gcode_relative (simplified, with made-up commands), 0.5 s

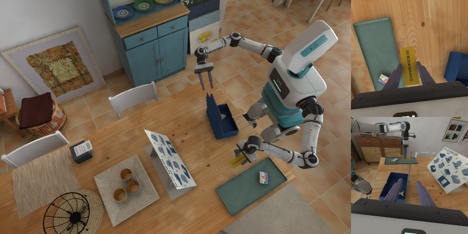R 565 -144 276, -2 89 -46, 100 0 -3, 50. L 490 359 142, 3 1 -100, 26 -96 -1, 51. Base. Camera 976 694 1429, -10 -49 -86, -97 22 -1

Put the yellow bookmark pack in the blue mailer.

T2 G91 G1 X-13.1 Y-133.3 Z7.6 A0.5 B-4.9 C-4.3 S47.9
